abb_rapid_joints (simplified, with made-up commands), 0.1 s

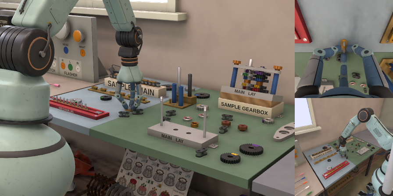R joints -11 35 103 -3 33 44, 468 99 24, 0 0 -100, 86 -51 0, 17, tips 0 -16 147, 14 8 147, -14 8 146. Torso joints 258. Base. Camera -628 -909 480, 73 62 -28, 64 -77 -1
MoveAbsJ [-11.2,35.3,103.1,-2.8,32.8,43.8], v10, fine, tool0;
g_MoveTo 16.6;
Set_thumb [0.0,-16.2,146.5];
Set_index [14.1,8.1,146.9];
Set_middle [-14.4,8.0,146.1];
Set_torso [257.8];
Set_base [0.0,0.0,0.0];

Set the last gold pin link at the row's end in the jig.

MoveAbsJ [-11.2,35.3,103.2,-2.8,32.7,43.8], v10, fine, tool0;
g_MoveTo 10.3;
Set_thumb [0.0,-11.1,146.5];
Set_index [9.1,5.1,146.9];
Set_middle [-11.4,6.0,147.1];
Set_base [-0.2,0.1,0.0];
